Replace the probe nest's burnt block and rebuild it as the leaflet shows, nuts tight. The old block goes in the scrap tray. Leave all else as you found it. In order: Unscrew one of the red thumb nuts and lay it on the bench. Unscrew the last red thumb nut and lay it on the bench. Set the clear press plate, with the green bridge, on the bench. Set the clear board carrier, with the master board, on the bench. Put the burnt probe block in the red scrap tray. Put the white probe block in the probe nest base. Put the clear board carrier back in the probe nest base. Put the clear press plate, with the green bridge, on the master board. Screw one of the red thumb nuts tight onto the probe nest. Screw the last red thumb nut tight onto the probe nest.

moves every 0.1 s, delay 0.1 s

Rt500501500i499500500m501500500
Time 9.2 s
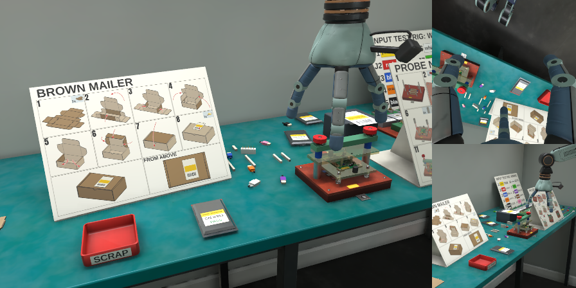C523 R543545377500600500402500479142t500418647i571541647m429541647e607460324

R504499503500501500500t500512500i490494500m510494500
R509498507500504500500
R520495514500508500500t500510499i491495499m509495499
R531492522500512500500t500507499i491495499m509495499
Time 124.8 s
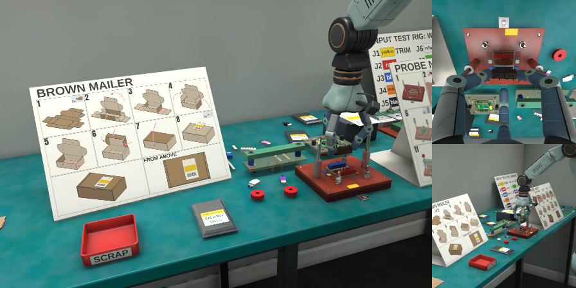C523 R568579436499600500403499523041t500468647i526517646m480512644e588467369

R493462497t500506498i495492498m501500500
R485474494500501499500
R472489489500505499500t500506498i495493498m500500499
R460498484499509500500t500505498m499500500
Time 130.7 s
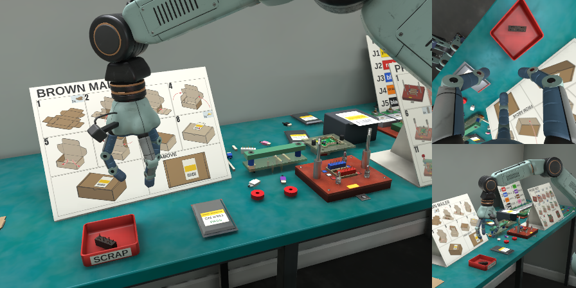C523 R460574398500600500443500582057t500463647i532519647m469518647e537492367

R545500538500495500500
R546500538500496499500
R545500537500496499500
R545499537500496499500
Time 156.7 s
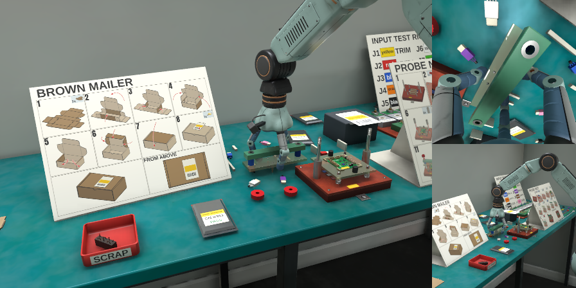C523 R531598454500600500471500596056t500459646i528519645m472519645e569487392

Ri492489497
Rt500517496m506489497
Rt500514497i496489498m503490498
Rt500511497i500491499m499492499
R500498500t500509498i503494500m496495500
R500495500t500508498i503495500m496496500
R500487500t500511498i501493499m498494500
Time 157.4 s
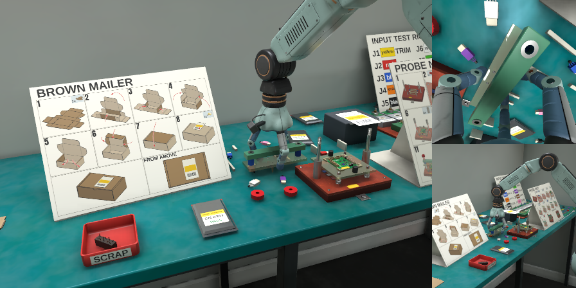C523 R531598454500600500471500596056t500459647i528518646m472518645e569487392

R500479500t500517496i496489498m503490498
R501474500t500520495i493487496m506488497
R505474501500500499500t500517496i494487497
R513476504t500516496i497488497m503490498
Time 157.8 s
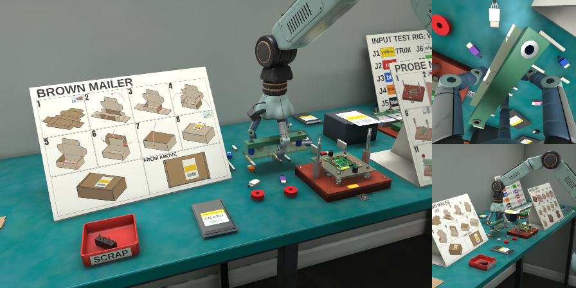C523 R532589455500600500471500596054t500459647i527518645m473518645e570484390

R522479507t500514497i500490499m499491499
R530480509t500513497i501492499m498493499
R536482510t500512498m498493500
R538483508i501493499m498494500
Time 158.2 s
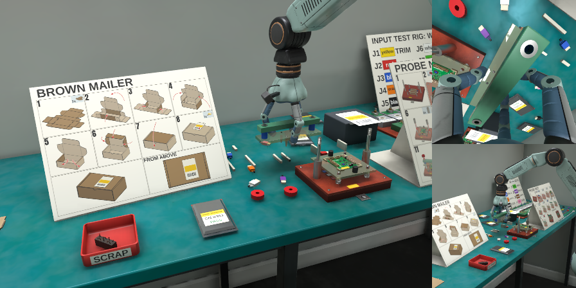C523 R542580458500600500471500596055t500459647i528518646m472518645e575480387

R537484503t500513497i500492499m499492499
R532484495
R528483487t500513497i501492499m499493499
R523483478
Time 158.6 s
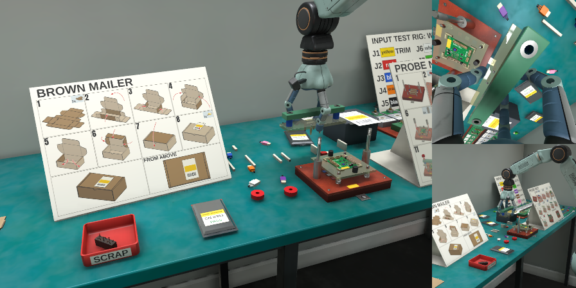C523 R557573457500600500471500596056t500458647i528518646m472517646e582476383

R519483469
R516485465
R513487466
R510492472
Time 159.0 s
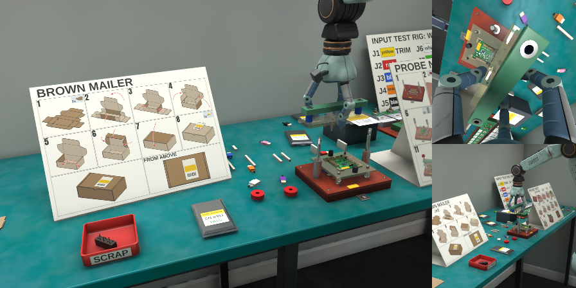C523 R565566444500600501471499596056t500458647i528518646m472517646e588468371

R507499479
R504506485
R502511492
R501511496
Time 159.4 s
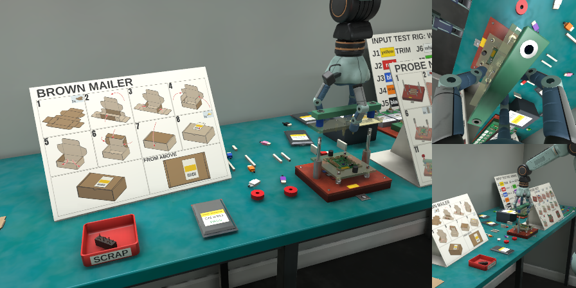C523 R568567436500600501471499596056t500458647i528518646m472517646e591464362

R501507499
R500504500
hold
hold
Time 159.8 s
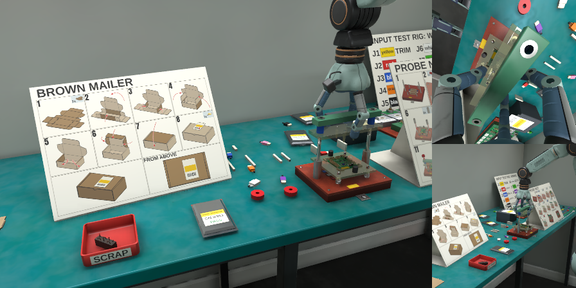C523 R568570435500600500471500596056t500458647i528518646m472517646e590464363

hold
R500500500
R500503500
R500505500
R500505500
R500504500
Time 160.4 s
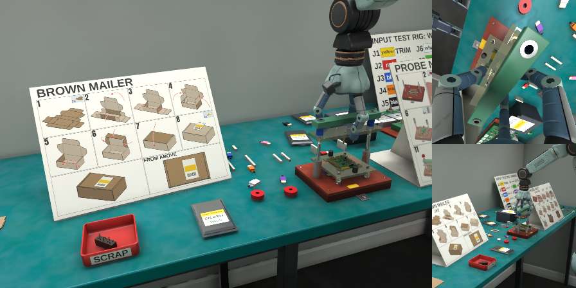C523 R568572435500600500471500596056t500458647i528518646m472517646e590465364

R500505500
R500505500
R500505500
R500505500
